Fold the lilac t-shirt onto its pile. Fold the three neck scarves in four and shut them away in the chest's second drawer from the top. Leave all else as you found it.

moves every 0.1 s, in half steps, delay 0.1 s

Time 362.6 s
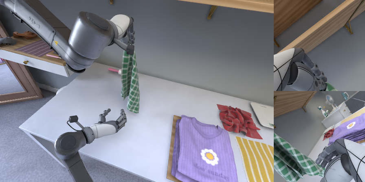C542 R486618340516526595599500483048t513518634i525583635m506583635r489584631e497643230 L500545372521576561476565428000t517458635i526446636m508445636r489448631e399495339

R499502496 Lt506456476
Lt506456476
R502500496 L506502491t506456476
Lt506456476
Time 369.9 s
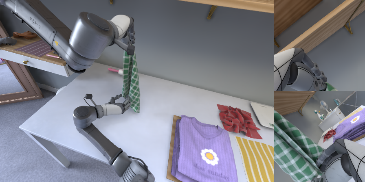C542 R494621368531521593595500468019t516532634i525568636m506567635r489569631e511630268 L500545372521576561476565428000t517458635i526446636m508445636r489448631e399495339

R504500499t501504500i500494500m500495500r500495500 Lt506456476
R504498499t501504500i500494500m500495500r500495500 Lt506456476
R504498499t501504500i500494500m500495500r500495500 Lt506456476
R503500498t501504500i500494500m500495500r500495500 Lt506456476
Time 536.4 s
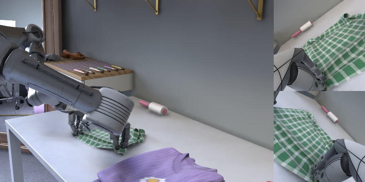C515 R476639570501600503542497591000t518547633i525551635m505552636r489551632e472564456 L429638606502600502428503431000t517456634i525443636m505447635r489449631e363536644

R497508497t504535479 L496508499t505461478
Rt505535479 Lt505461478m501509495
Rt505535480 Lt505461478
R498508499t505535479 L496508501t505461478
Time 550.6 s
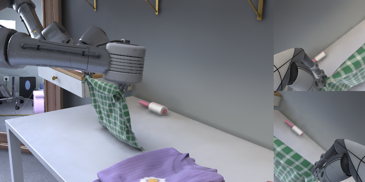C515 R479575569508599507572489569000t519550632i526554636m505546633r489551632e480531458 L440575618509599506417511445000t518452633i528442637m505456630r488449631e343486645

R492450498498502499500t504532481 L498452499501504503500t505464479
R492450498498504499500t504532481 L499452502t505464479
R492450498500504500500t504532481 L499452502500502500500t505464479
R492454498500504500500t504532481 L498458499500502500500t505464479e523488488
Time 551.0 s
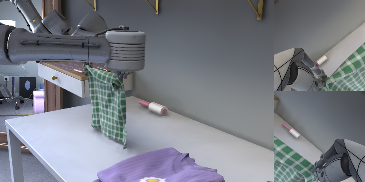C515 R479564569508599507574490567000t519550632i526554636m505546633r489551632e480523459 L441564619509599506416511447000t518452633i528442637m505456630r488449631e338478643

R492464498t504532481 L498466499500502500500t505464479e529492488
R494478498t504532481 L499478497t505464479
R496490499t504532481 Lt505464479
Rt504532481 Lt505464479
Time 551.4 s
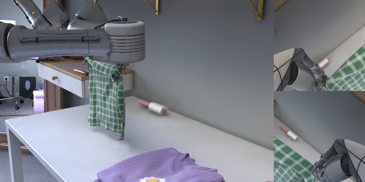C515 R478556568508599507575489566000t519550632i526554636m505546633r489551632e480519460 L441556619510599505415511449000t518452633i528442637m505456630r488449631e334474641

Rt504532481 Lt505464479
Rt504532481 Lt505465479
Rt504532481 Lt505465479
Rt504532481 Lt505464479
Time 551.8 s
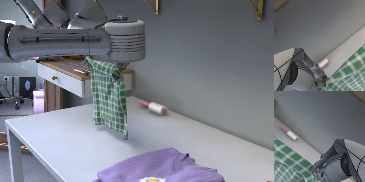C515 R478556568508599507575489566000t519550632i526554636m505546633r489551632e480518459 L441556619510599505415511449000t518452633i528442637m505456630r488449631e334473641

R494498500t504532481 L496500499t505464479
R493498502t504532481 Lt505465479
Rt504532481 Lt505465479
Rt504532481 Lt505465479m501502499
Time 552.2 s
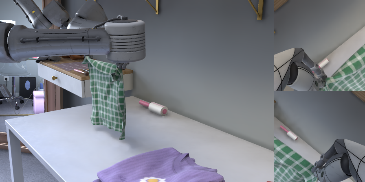C515 R478556568508599507575489566000t519550632i526554636m505546633r489551632e480518460 L441556619510599505415511449000t518452633i528442637m505456630r488449631e334473641

Rt504532481 Lt505465479
Rt504532481 Lt505464479m500503498
Rt504532481 Lt505464479i491529486
Rt504532481 Lt505464479
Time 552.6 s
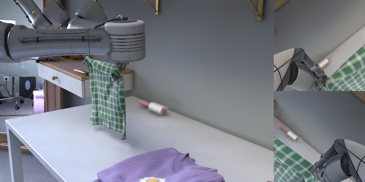C515 R478556569508599507575489566000t519550632i526554636m505546633r489551632e480518460 L441556619510599505415511449000t518452633i528442637m506456631r489449631e334473641

Rt504532481 Lt505464479
Rt504532481 Lt505464479i491529486
Rt504532481 Lt505464479
Rt504532481 Lt505464479
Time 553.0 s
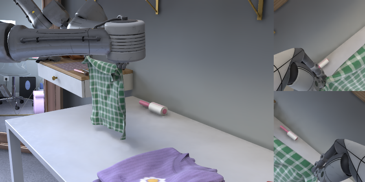C515 R478556569508599507575489566000t519550632i526554636m505546633r489551632e480518460 L441556619510599505415511449000t518452633i527441637m506456631r489449631e334473641

Rt504532481 Lt505464479
Rt504532481 Lt505464479
Rt504532481 Lt505464479
Rt504532481 Lt505464479
Rt504532481 Lt505464479
Rt504532481 Lt505464479
Rt504532481 Lt505464479
Rt504532481 Lt505464479
Rt504532481 Lt505464479
Rt504532481 Lt505464479
Rt504532481 Lt505464479
Rt504532481 Lt505464479
Rt504532481 Lt505464479
Rt504532481 Lt505464479
Rt504532481 Lt505464479
Rt504532481 Lt505464479
Rt504532481 Lt505464479
Rt504532481 Lt505464479
Rt504532481 Lt505464479
Rt504532481 Lt505464479
Rt504532481 Lt505464479
Rt504532481 Lt505464479
Rt504532481 Lt505464479
Rt504532481 Lt505464479
Rt504532481 Lt505464479
R492504498t504532481 L494504494t505464479
R487510494t504532481 L487506489t505464479
R481518488t504532481 L478512484t505464479
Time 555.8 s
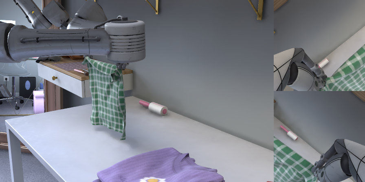C515 R478556568508599507575489566000t519550632i526554636m505546633r489551632e480518460 L441556619510599505415511449000t518452633i527441637m506456631r489449631e334473641

R476526484t504532481 L472516483t505464479
R477534486t504532481 L475524486t505464479
R485538493t504532481e502534520 L493534496t505464479
R496540501t504532481 L507542504t505464479
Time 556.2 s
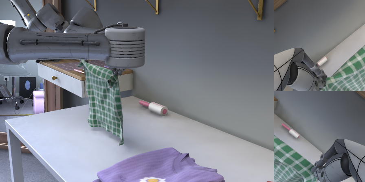C515 R474562565508599507575489566000t519550632i527554636m505546633r489551632e480522458 L436560616510599505415511449000t518452633i527441637m506456631r489449631e333475643

R504540506t504532481 L513544511499502502500t505464479e562538503
R510540509t504532481 L515540511t505464479
R515536513t504532481 L518532514502500501500t505464479
R520532517t504532481 L522528518t505464479
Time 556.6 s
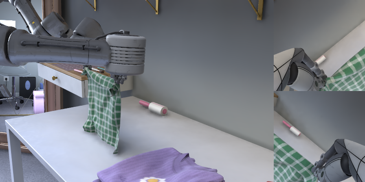C515 R476571567508599507575490566000t519550632i527554636m505546633r489551632e480527459 L440568619509599505414510449000t518452633i527441637m506456631r489449631e338480644

R524530518t504532481 L524528516501500498500t505464479
R525528519501500498500t504532481 L524528518t505464479
R523526520503500497500t504532481 L524528518501500498500t505464479
R523528520t504532481 L524528518t505464479
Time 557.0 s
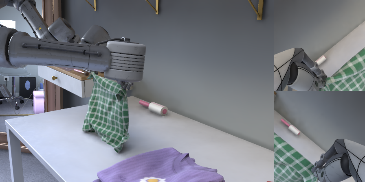C515 R483578572508599507575489566000t519550632i527554636m505546633r489551632e480533461 L447574624510599506414512449000t518452633i527441637m506456631r489449631e343486645

R525528521t504532481 L524528518503498499500t505464479e563538493
R525526521t504532481 L524528516t505464479e564538491
R524526518503500499500t504532481 L524528516501500498500t505464479e561544493
R524528518t504532481 L524528518501500498500t505464479e559546492
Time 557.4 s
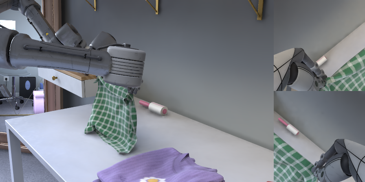C515 R489583576509599508575488566000t519550632i527554636m505546633r489551632e480535463 L453579628511599507415513449000t518452633i527441637m506456631r489449631e347489645

R524528518501500496500t504532481 L524528518t505464479e562548491
R525526521t504532481 L523528520503500499500t505464479e563548489
R525526521t504532481 L523526520t505464479
R527526519t504532481 L524526518t505464479
